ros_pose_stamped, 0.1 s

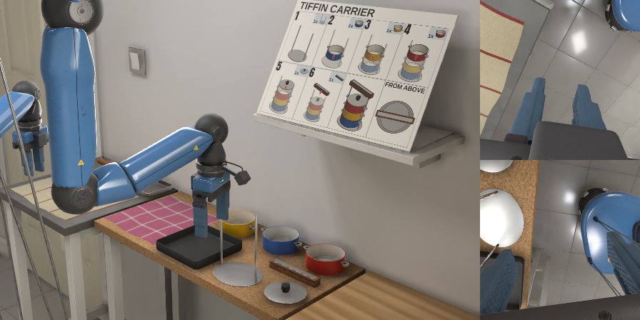R 305 -389 209, 0 0 -100, -100 5 0, 94. L 475 256 187, 1 0 -100, -100 9 -1, 32. Base. Camera -1000 -1008 876, 87 37 -34, 39 -92 0
right_pose: {position: {x: 0.3050, y: -0.3892, z: 0.2092}, orientation: {x: -0.690, y: 0.724, z: 0.000, w: 0.001}}
right_gripper: {position: 0.0940}
left_pose: {position: {x: 0.4746, y: 0.2564, z: 0.1870}, orientation: {x: -0.675, y: 0.737, z: -0.002, w: 0.001}}
left_gripper: {position: 0.0321}
base: {forward: 0.0000, left: 0.0000, turn_left: 0.000}

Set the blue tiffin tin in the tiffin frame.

right_pose: {position: {x: 0.3068, y: -0.3897, z: 0.2085}, orientation: {x: -0.690, y: 0.724, z: 0.001, w: 0.001}}
left_pose: {position: {x: 0.4766, y: 0.2557, z: 0.1863}, orientation: {x: -0.676, y: 0.737, z: -0.001, w: 0.001}}
base: {forward: 0.0149, left: 0.0011, turn_left: -0.025}
